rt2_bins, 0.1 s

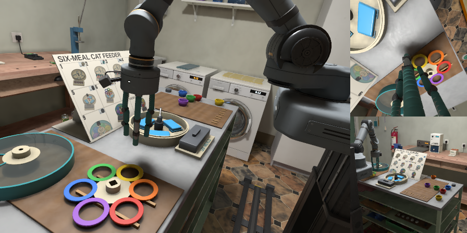R 502 226 109, 1 0 -100, -100 -2 -1, 53. Base. Camera 211 685 409, 33 -86 -39, -90 -41 13

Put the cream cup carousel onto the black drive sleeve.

0 124 148 124 127 128 130 149 128 128 128
